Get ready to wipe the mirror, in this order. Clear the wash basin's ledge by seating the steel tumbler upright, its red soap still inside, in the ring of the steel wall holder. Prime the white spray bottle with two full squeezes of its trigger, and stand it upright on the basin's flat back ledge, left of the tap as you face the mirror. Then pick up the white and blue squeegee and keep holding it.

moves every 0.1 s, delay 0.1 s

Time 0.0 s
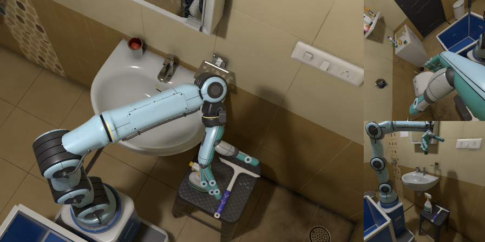C568 R537804334570544444428542444114t518487647i525624648m505625649r485625645l467623622e420781343

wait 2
Ri501500500r500488501l500497501
Ri502500500m502500500r500451492l502474508
Ri503500500r502430465l507437495
Rm502500500r503442437l509429462
Rr503474449l506455446
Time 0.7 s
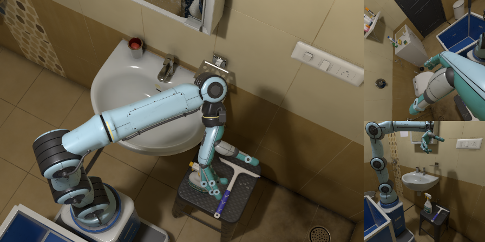C568 R537804334570544444428542444114t518487647i528624649m506625649r486560622l471572625e420781343

Rl501488458
Rl500501484
Ri500499500r500501495l500502494
R495503505499498500500t500503501i500494501m500496500l501501496
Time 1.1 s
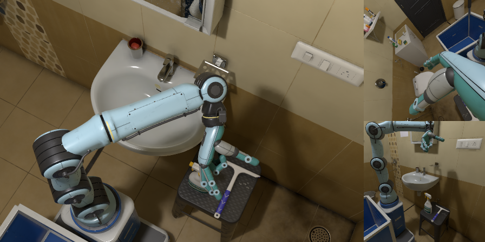C568 R537804334570544444428542444114t518487647i528624648m507625649r488547583l474545575e420781343

R488507513498494501500t500507501i500491501m500493500
R477512525496488502500t500510501i500489500m500490500
R467517536495482503500t500511500i500490500m500490500
R459521543493479503500t500510500i500491500m500489500
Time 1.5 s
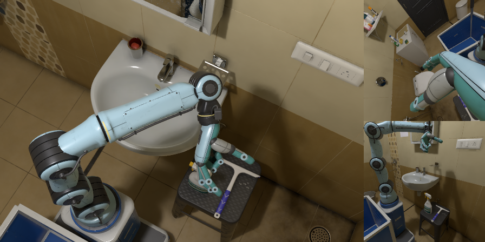C568 R534806337572544446431540440103t518494648i528614650m507617649r488548579l475546571e416782342

R455524547493477503500t500505500i500496500m500495500
R453525549493476504500t500504500i500497500m500495500
R453525549493475504500t500504500m500498500
R453525550493475504500t500517500i500492500m500492499r500500497l500501498
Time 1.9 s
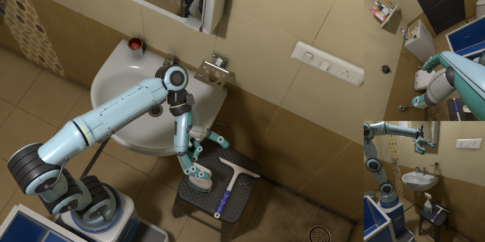C568 R521813351582542461446533422086t518503648i528606649m507608649r488548579l475546571e405783332

R454526550492475504500t500501500i500499500m500498500r500499500l500500501
R454525550492475504500t500506500i500497500m500496500r500499500l501500500
R455525550492475504500t500493500i500504500m501502501r500500502l500500501
R455525550493475504500
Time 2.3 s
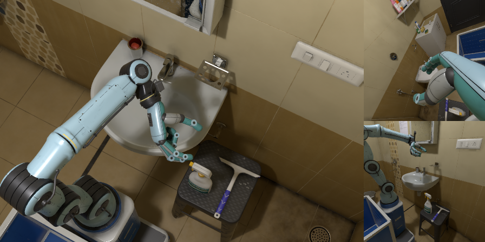C568 R505821370589543483471522407072t518512648i528602649m507602649r488547578l475546571e403786317

R455525550493475505500m500502500
R455525550493475505500
R455525550492475505500
R455525550492475504500
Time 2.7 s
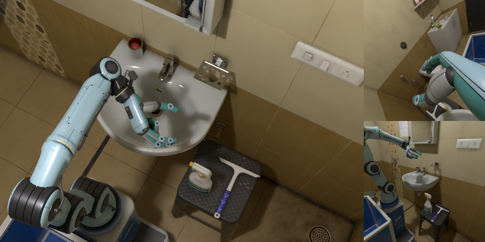C568 R492828384589545501493515401080t518507648i528604649m507604649r488548579l474547571e408787312

R455525551492475504500
R456524551492475504500
R456524551492475504500
R456524551492475504500
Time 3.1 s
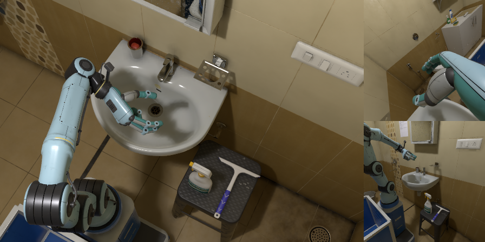C568 R477836400585549520519506402080t518507648i528605649m507604649r488548579l474547571e417786313

R456524551492475504500
R456524552492474505500
R457525552492474505500
R457525553492474505500
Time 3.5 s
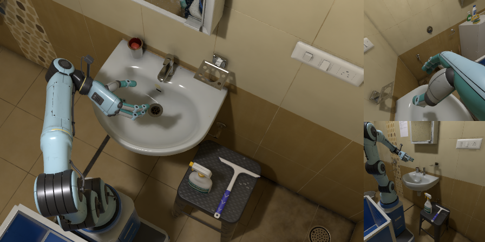C568 R461845419574555538548497412080t518507648i528605649m507604649r488548579l474547571e423785322

R458525553492475504500
R461526556492475504500
R465527559493476504500
R472529563493478504500
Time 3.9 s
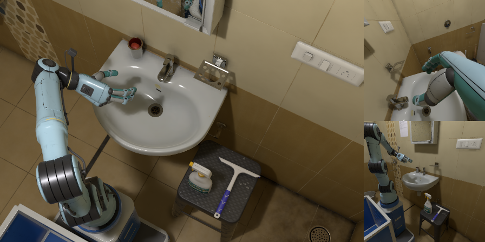C568 R447853435560562551569492428080t518507648i528605649m507604649r488548579l474547571e422784332

R480531565494480503500
R491533567495483503500
R501534568496486502500
R511534567497489502500
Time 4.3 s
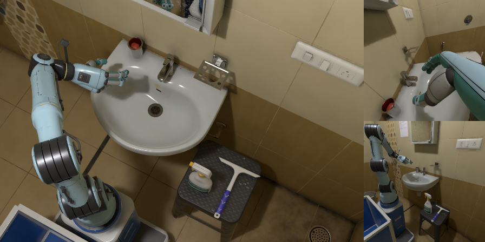C568 R440863456547567557582490444080t518507648i528605649m507604649r488548579l474547571e417784346

R518533564
R521529555500495501500
R520523543
R516515529
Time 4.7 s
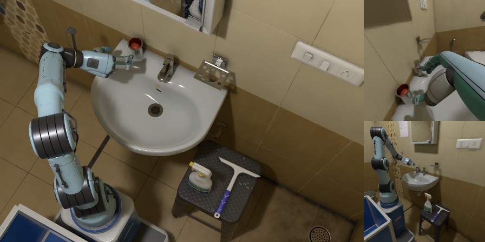C568 R443872473542569559586490451080t518507648i528605649m507604649r488548579l474547571e414785360

hold
hold
R502501503500500500500
hold
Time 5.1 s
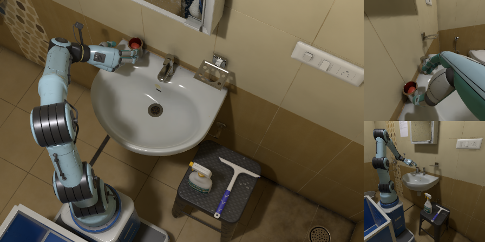C568 R447876480541569560587490452080t518507648i528605649m507604649r488548579l474547571e413787366

hold
R501501501
R504507506
R509514512
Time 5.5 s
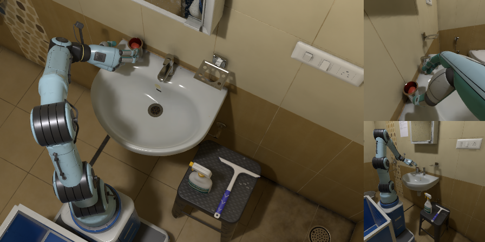C568 R447876481541569560587490452080t518507648i528605649m507604649r488548579l474547571e413787367

R514523519
R517528523
R518530525
R517529525
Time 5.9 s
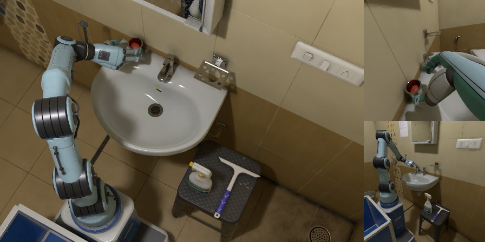C568 R450882486541569560587490452080t518507648i528605649m507604649r488548579l474547571e413789374

R514525521
R511520516500499500500
R507512510
hold
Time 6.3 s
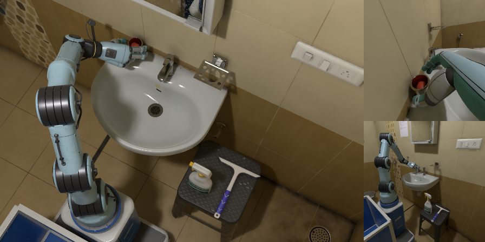C568 R455890493541569559587490452080t518507648i528605649m507604649r488548579l474547571e413792384

hold
hold
hold
Rt500502500i500498500m500497500
Rt500504500i500496500m500495500
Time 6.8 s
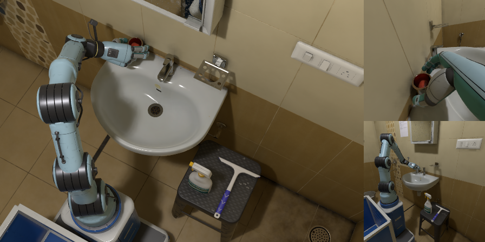C568 R456892494540569560587490452079t518507648i528604649m507604649r488548579l474547571e414793385

Rm500495500
Rt500503500i500496500m500495500
Rt500503500i500496500m500495500
Ri500496500m500495500
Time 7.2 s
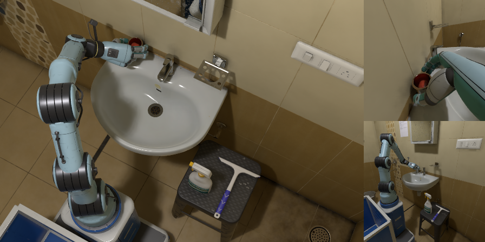C568 R456892494540569560587490452070t518511648i528600649m507598649r488548579l474547571e414793385

Rt500503500i500495500m500495500
Rt500503500i500495500m500495500
Rt500504500i500495500m500495500
Rt500504500i500495500m500495500
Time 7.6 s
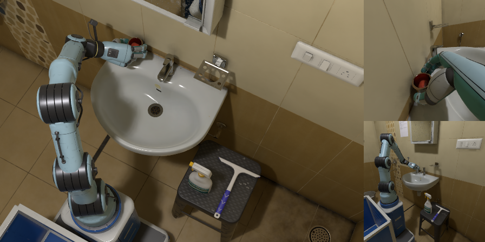C568 R456892494540569560587490452059t518515648i528593649m507591649r488548579l474547571e414793385

Rt500504500i500495500m500495500
Rt500504500i500494500m500495500
Rt499500500i500499500m500495500
Rm500495500
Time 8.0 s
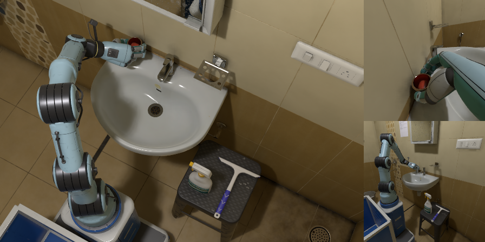C568 R456892494540569560587490452052t518517648i528590650m507585649r488548579l474547571e414793385

Rm500495500
Rt500506499i500496499m500499499r500500499
Rt501515498i499492499m500496498r500500497l500500497
Rt502521497i499490498m500493497r500500496l501500497
R500500500t502520497i499489498m500491497r500500496l501501497
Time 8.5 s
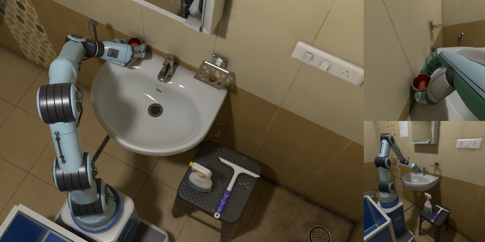C568 R456892494540569560587490452050t518518648i528589649m507583649r488548577l474547569e414793385

Rt502520497i499488498m500490497r500500496l501501497
R499494499l501501497
R497483496r500500497l500501497
R496469492r500501497l500500497
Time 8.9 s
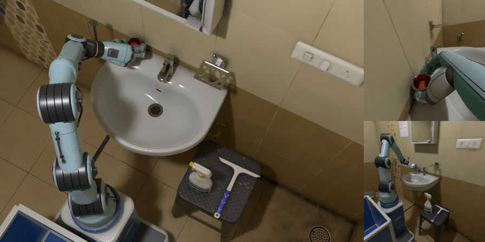C568 R456892494540569560587490452049t518519648i528588649m507582649r488548573l475548566e414793385

R494456489
R496448484r500501497l500501497
R499446479
R506447471
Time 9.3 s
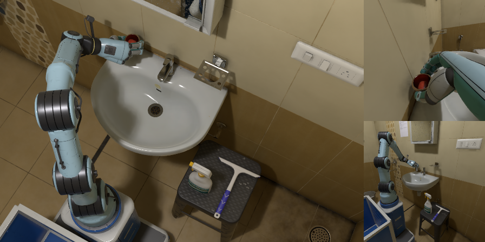C568 R454881491540569560588490453049t518519648i528588649m507582649r489549569l475548562e414789377

R515453462r499502498l500501499
R524459454
R531466448
R535472445
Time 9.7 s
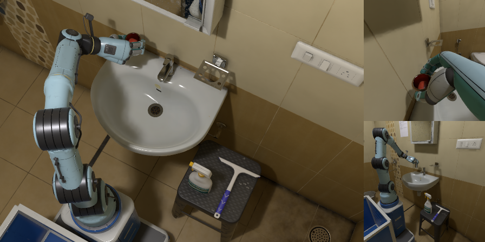C568 R458865481540569560588491453049t518519648i528588649m507582649r488550567l474550561e416785360

R537474444
R538475443
R538475443
R538476442
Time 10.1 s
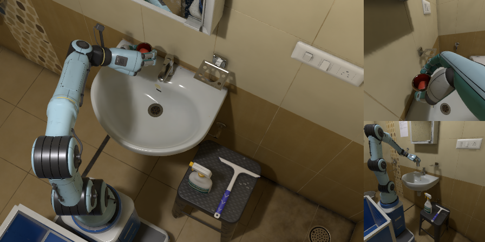C568 R470857464540569560588491453049t518519648i528588649m507582649r488550567l474550560e418783340

R538476442
R537476443
R536476446
R531479452
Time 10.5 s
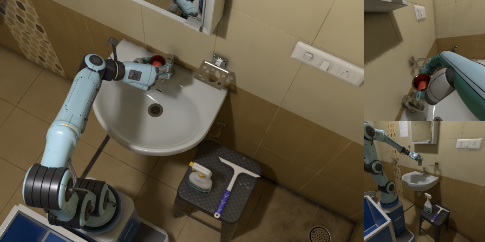C568 R483849446539569560588491453049t518519648i528588649m507582649r488550567l474550560e414785320

R525483461
R517488473
hold
hold
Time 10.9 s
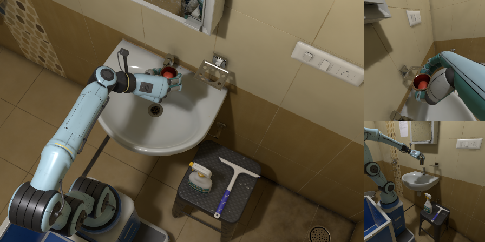C568 R492843433540569560588491453049t518519648i528588649m507582649r488550567l474550560e406788309

hold
hold
hold
R512500504
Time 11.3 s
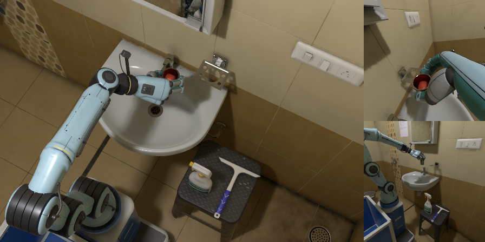C568 R493843432540569560588490453049t518519648i528588649m507582649r488550567l474550560e406788309

R525500509
R541500514
R550499518
R556499520
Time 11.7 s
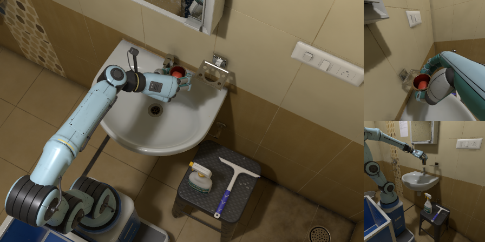C568 R503843436540570560588491453049t518519648i528588649m507582649r488550567l474550560e406786317

R559499521
R560500521
R558500520
R548505516
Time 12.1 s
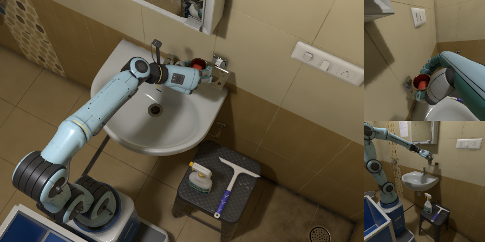C568 R521843443539570560588491453049t518519648i528588649m507582649r488550567l474550560e411783332

R536510512
R521514507t503521496m500492497r500501500
R510518504
R504521501
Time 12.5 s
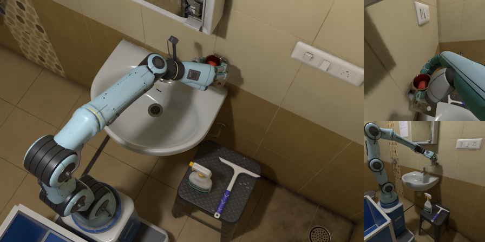C568 R529846446540570560588491453049t518519648i528588649m507582649r488551567l474550560e415783339

R501526500
R500530500
R500532500
R499528500
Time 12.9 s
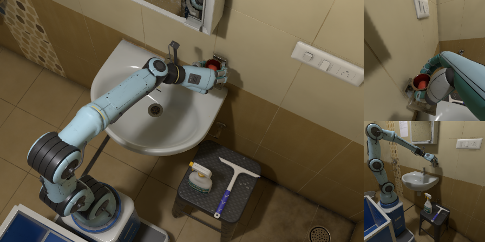C568 R530855446540569560587490453049t519519648i528588649m508582649r488551567l474550560e418784342

R500522500
R499513499
hold
hold
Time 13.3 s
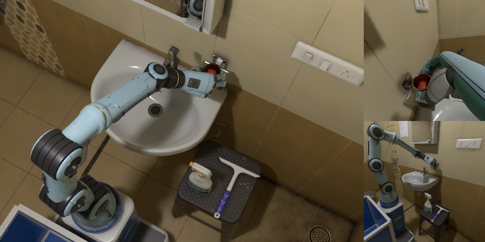C568 R530861446540569560587490453049t519519648i528588649m508582649r488551567l474550560e419784344

R500501500
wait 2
Rt501515498i499491498m500494498
Rt500505500i500497500m500498500
Rt500499500i500501500m500501500
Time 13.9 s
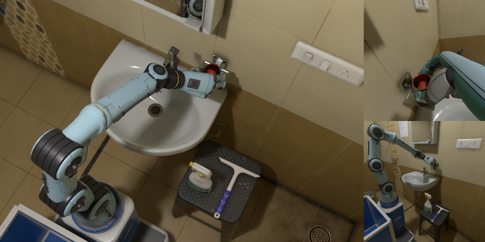C568 R530861446540569560587490452049t519519648i528588649m508582649r488551567l474550560e419784344

hold
Ri500501500m500501500
Rt501500500i500501500m500501500
Rt501498500i500503500m500503500
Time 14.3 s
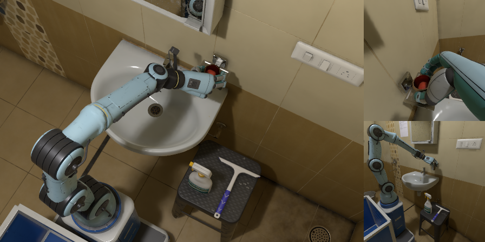C568 R530861446540569560587490452053t518516648i529590649m508584649r488551567l474550560e419784344

Rt500494500i500507500m500509500r500498503l501498502
Rt500491500i500509500m500517500r500497504l500499504
Rt500492500m500518499r500498507l501498507
Rt500497500m500509500
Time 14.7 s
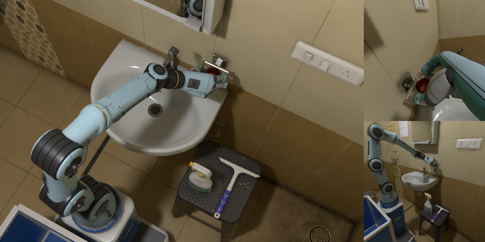C568 R530861446540569560587490452071t518509648i529598650m508598649r488549570l474549564e419784344

Rt500502500m499500500r500500503l500500503
Rt500504500m500496501r500500502l500500502
Rm500497500r500500502l500500502
Rr500500502
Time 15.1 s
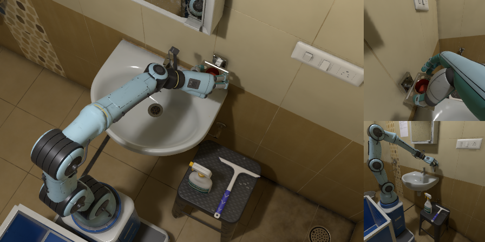C568 R530861446540569560587490452073t518510648i529600649m507601649r488548575l474548568e419784344

Rt499501500r500500503
Rl501499501
hold
hold
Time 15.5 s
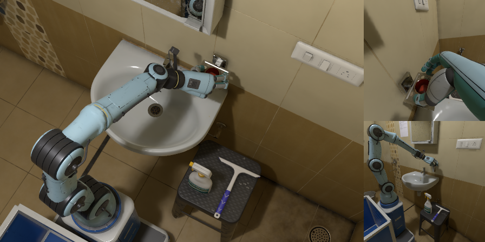C568 R530861446540569560587490452071t518511648i529600649m507600649r488548578l475547570e419784344

Rl500500501
R499496497
R496488492
R490481482
R481479468
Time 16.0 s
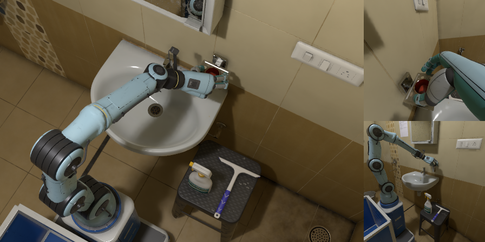C568 R529860445540569560587490452071t518511648i529600649m507600649r488548579l475547571e417784341

R473482454
R468487443
R468492436501500500500
R471500432503500500500
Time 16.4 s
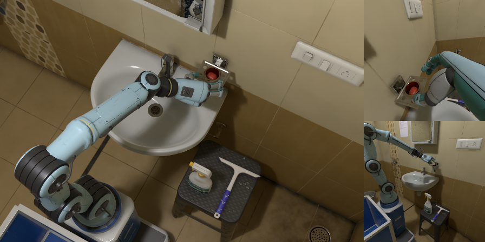C568 R522854431540569560587490453071t518511648i529600649m507600649r488548579l475547571e404785326

R476508430505500500500
R482515429506500500500
R487521431507500500500
R490524434507500500500
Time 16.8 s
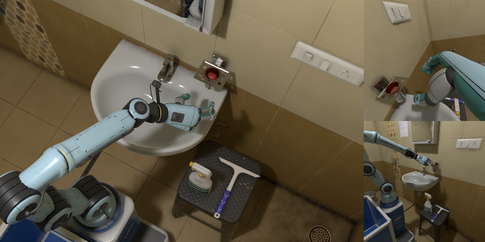C568 R516855411540566564588493452071t518511648i529600649m507600649r488548579l475547571e390790316

R492525438508500500500
R494525443507500500500
R495525447507501500500
R495527450507501500500
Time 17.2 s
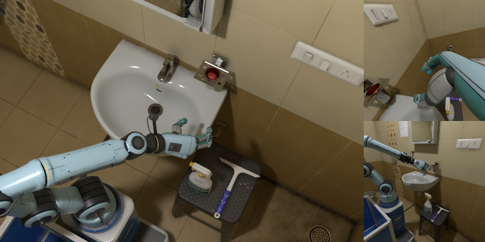C568 R513864389539559570588497453071t518511648i529600649m507600649r488548579l475547571e368796324

R495531452508501499500e486509559
R495536454508500499500e501506562
R496545456508500499500e520503560
R496553458509501499500e540501552
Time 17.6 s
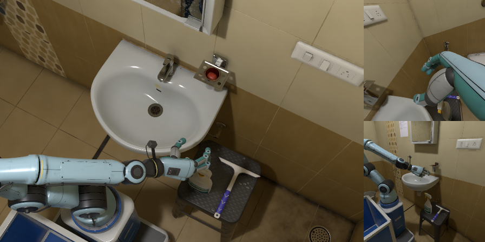C568 R512874375539553575588501453071t518511648i529600649m507600649r488548579l475547571e365798343

R497562464510501498500
R497568471510501498500
R498572480509501497500
R499575488509501498500
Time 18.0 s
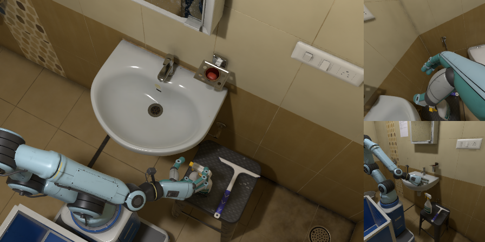C568 R512890365540546580588505453071t518511648i529600649m507600649r488548579l475547571e379798352

R499576494508502498500
R499577497508502498500e583526471
R499577498508502498500
R499578499508501498500
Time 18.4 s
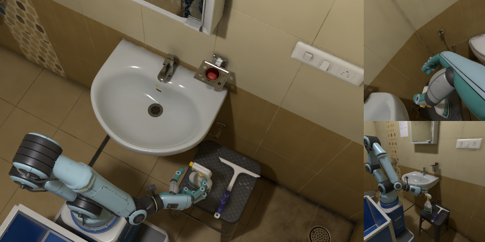C568 R512916362542536584588507453071t518511648i529600649m507600649r488548579l475547571e411805345

R499576499508501498500
R498574499507501498500
R498564500506501498500e563553472
R498551500505502499500e556543475
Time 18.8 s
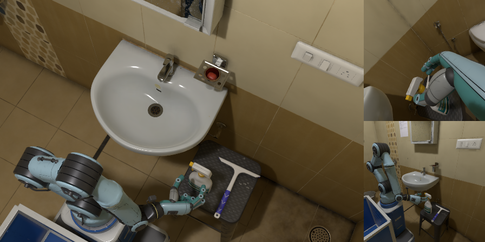C568 R512939362543527586588509454071t518511648i529600649m507600649r488548579l475547571e436822335

R498533500e541528482
hold
hold
R500502500500500500500
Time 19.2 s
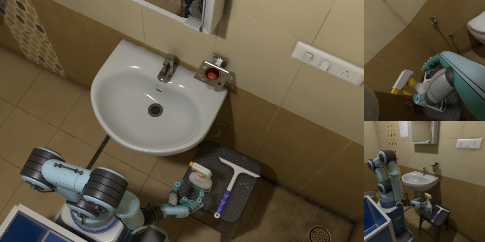C568 R512949362544524587588510453071t518511648i529600649m507600649r488548579l475547571e446829331

hold
hold
R504501508e511500502
R509502516e522500506
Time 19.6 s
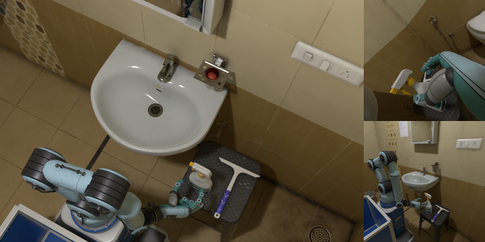C568 R512950362544524587588510453071t518511648i529600649m507600649r488548579l475547571e447829331

R513503524e532501511
R515504528e535502517
R516505529500501500500e529504521
R515505529
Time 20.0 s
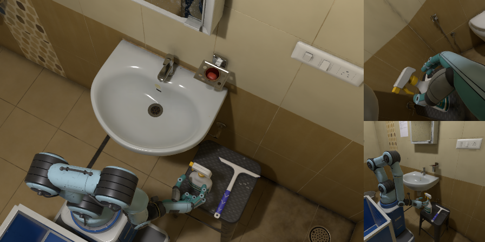C568 R515950368544524587588510453071t518511648i529600649m507600649r488548579l475547571e454829334

R513504525
R510503520
R507502512
hold
